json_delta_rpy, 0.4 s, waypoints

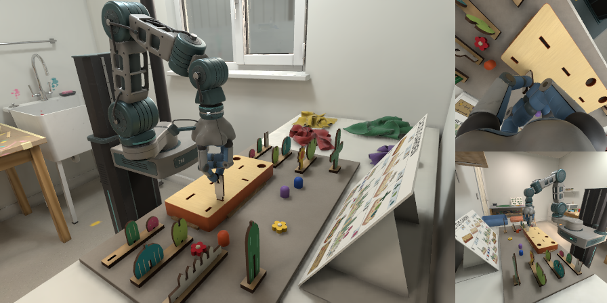R 438 -165 131, -1 -2 -100, 4 100 -2, 1, tips 0 -10 157, -23 0 96, 0 10 158, 16 0 126. Base. Camera 839 -701 477, -51 76 -39, 84 53 -6

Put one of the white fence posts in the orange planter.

{"arm": {"position": {"x": -0.6, "y": -0.8, "z": -10.0}, "rotation": {"roll": 1.3, "pitch": -0.5, "yaw": 0.0}, "grip": 0.00, "thumb": {"thumb_x": 0.0, "thumb_y": 6.1, "thumb_z": -3.2}, "index": {"index_x": -0.7, "index_y": 0.0, "index_z": 2.9}, "middle": {"middle_x": 0.0, "middle_y": -9.8, "middle_z": -5.4}, "ring": {"ring_x": 3.4, "ring_y": 0.0, "ring_z": -4.5}}}
